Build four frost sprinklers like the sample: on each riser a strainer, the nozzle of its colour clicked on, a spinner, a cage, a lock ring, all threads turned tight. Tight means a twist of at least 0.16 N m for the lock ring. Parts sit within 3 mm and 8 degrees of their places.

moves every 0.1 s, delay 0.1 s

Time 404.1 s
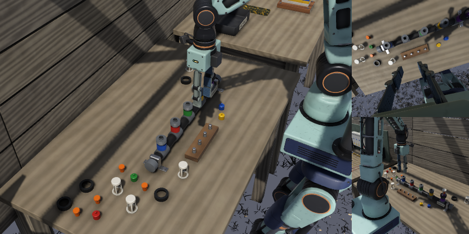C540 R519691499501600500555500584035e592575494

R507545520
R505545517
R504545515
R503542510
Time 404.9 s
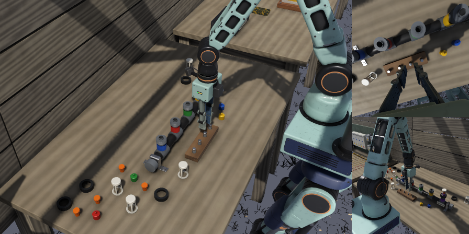C540 R523727510500600500555500584025e571584503

R501505500
hold
hold
hold
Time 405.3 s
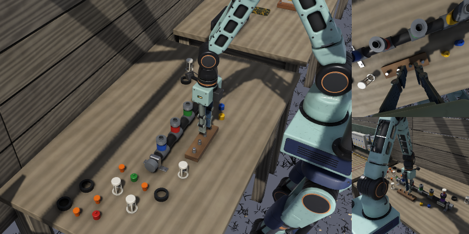C540 R523729510500600500555500584025e570584503

R500505499
R501510498
R501512499
R500510500
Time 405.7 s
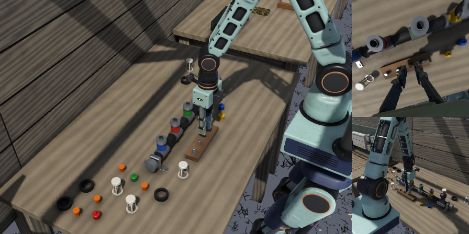C540 R523732509500600500555500584025e567586504

R500507500
R500504500
hold
hold
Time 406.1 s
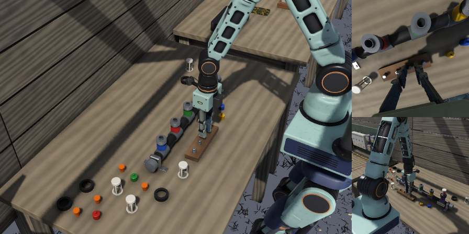C540 R523734509500600500555500584025e565587504

R500500500500500500484
hold
hold
hold
hold
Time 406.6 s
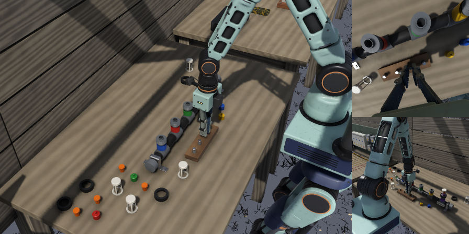C540 R523734509500600500555500584011e565587504

hold
R500491500
R500482501
R499474510
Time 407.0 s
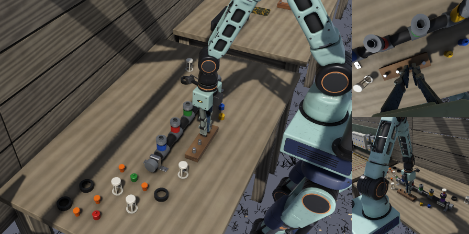C540 R523730509500600500555500584011e568585503

R498470522
R497470532
R497474538
R497478542
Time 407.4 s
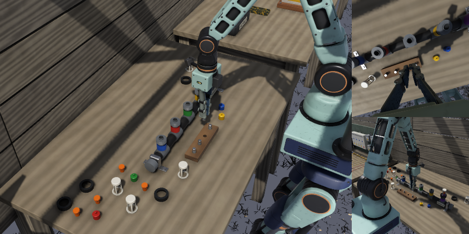C540 R523718522500600500555501584011e578581506

R497481543
R496483544
R496485545
R496489542
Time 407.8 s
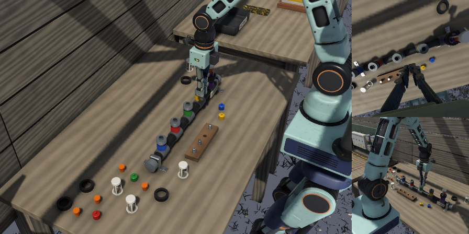C540 R522710541500600499555501584011e580581512

R497493537
R498498528
R499502517
R498503508
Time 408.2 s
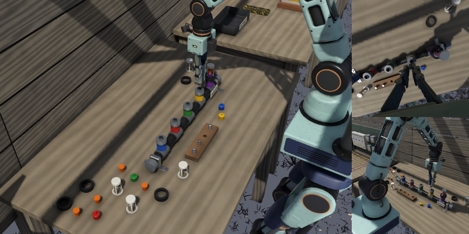C540 R521709554500600499555501584011e579584517

R499503502
R500501500501500500500
hold
hold
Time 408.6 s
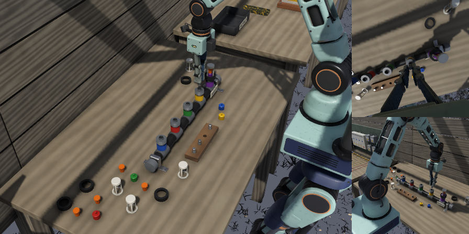C540 R521709555500600500555500584011e578584517

hold
R500503500
R501506500
R501508500
R500509500
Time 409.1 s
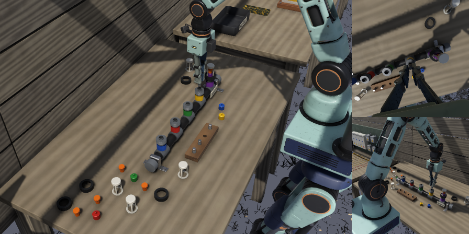C540 R521711555500600500555500584011e577585518

R500511500
R500511500
R500510499
R499508500
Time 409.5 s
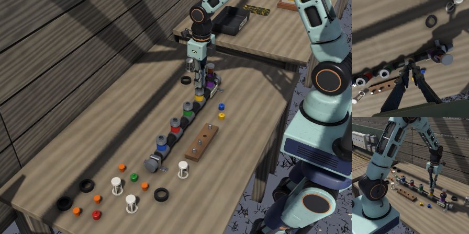C540 R521716555500600500555500584011e575586519

R500506500
R500504500
hold
hold
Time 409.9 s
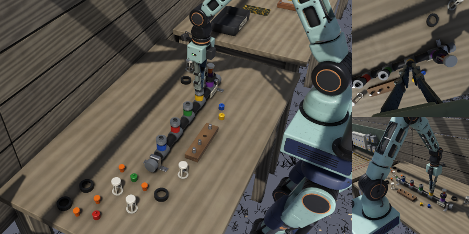C540 R521718554500600500555500584011e574587520

R500501500500500500511
hold
hold
hold
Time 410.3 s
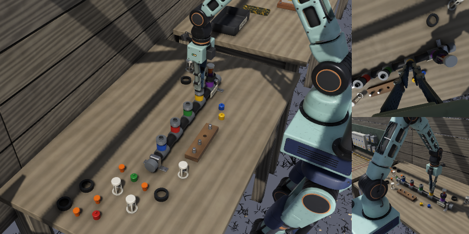C540 R521718555500600500555500584023e574587520

R500495499
R500487498
R503485489500500500503
R507488475
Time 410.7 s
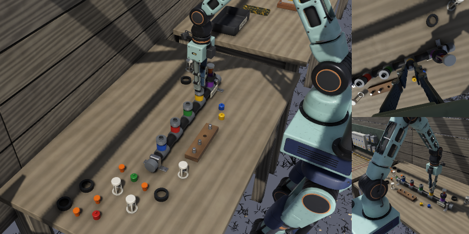C540 R521714554500600500555500584022e577585517

R510496462
R511503456
R511511453
R511518454
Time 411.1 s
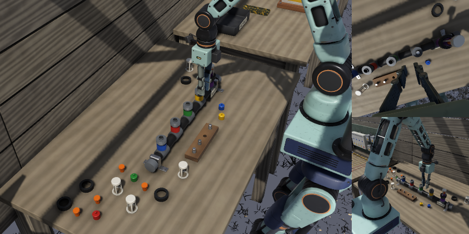C540 R525714537500600501555500584025e580580509

R510524460
R508528469
R505529479
R502523490
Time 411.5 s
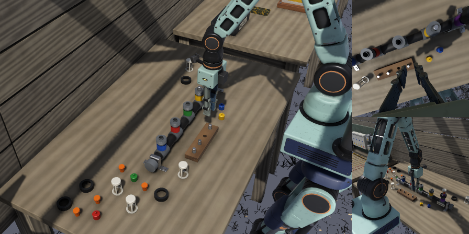C540 R529725521500600501555499584025e575582506

R501514497
R501507499
R500503500
hold
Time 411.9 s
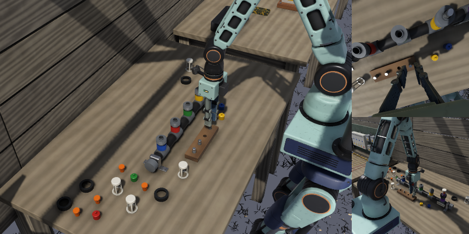C540 R529730519500600500555500584025e571584507

hold
hold
R500503500
R500507500
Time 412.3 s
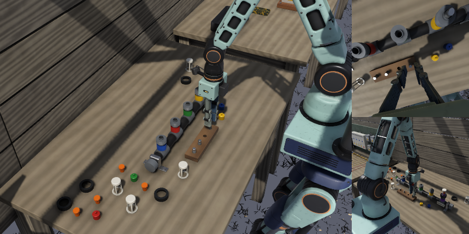C540 R529731519500600500555500584025e571585507

R500509500
R500509500
hold
R500502500
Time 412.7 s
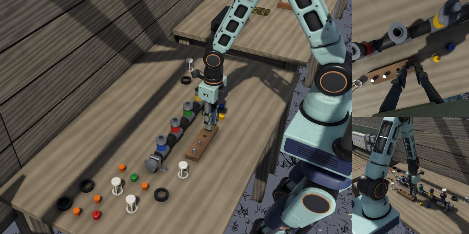C540 R529734519500600500555500584025e568586508

hold
R500501500500500500484
R500500500
hold
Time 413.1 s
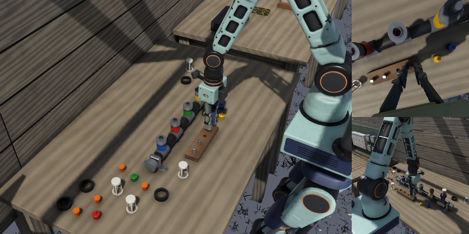C540 R529734519500600500555500584012e568586508

hold
hold
hold
R500489500
R500477501
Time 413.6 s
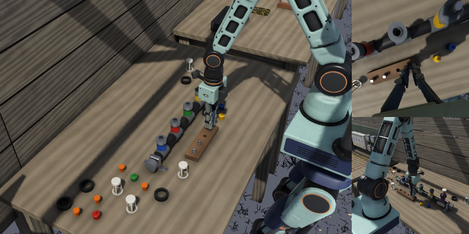C540 R529733519500600500555500584011e570585508

R496464503
R490455506
R481455511
R473460517
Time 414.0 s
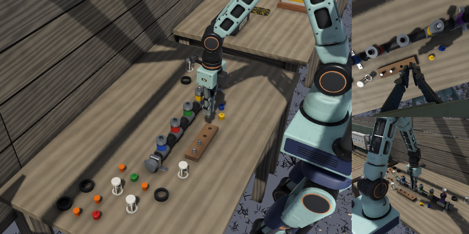C540 R524715522499600501555500584011e581579504

R467474521
R464486523
R472498518
R483506511
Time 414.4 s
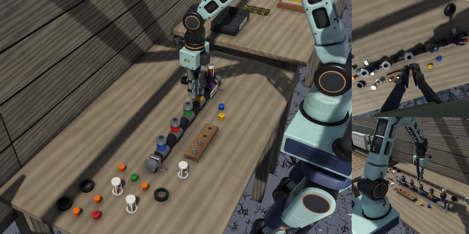C540 R511707531501600500555500584011e576582508

R492507505
R497504502
hold
hold
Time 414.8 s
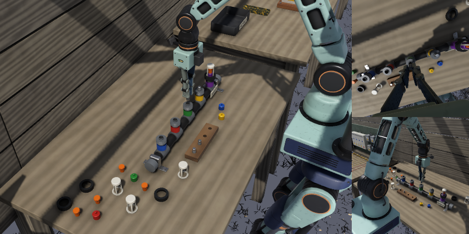C540 R509709532500600500555500584011e573584509

hold
R500503500
R500506500
R501508500
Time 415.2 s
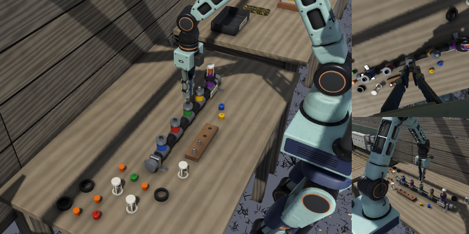C540 R509711532500600500555500584011e572584510

R500509500
R500510500
R500511500
R500510500
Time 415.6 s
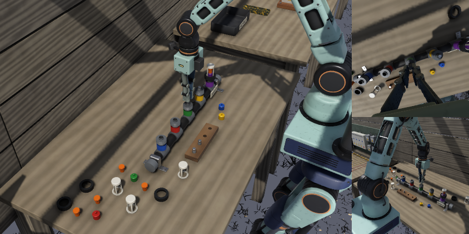C540 R509715532500600500555500584011e570586511

R500508500
R500506500
hold
R500501500
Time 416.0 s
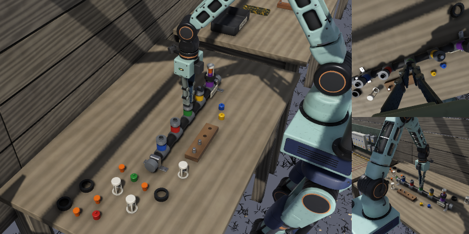C540 R509718532500600500555500584011e569587511

hold
hold
R500501500500500500511
hold
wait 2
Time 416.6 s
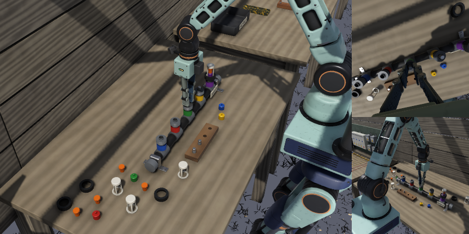C540 R509718532500600500555500584022e569587511

R500495499
R500486497
R502483486500500500503
R504489468
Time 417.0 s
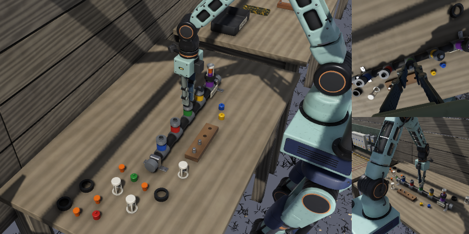C540 R509714531500600500555500584022e572585509

R505497453
R505503447
R505510448
R506516449
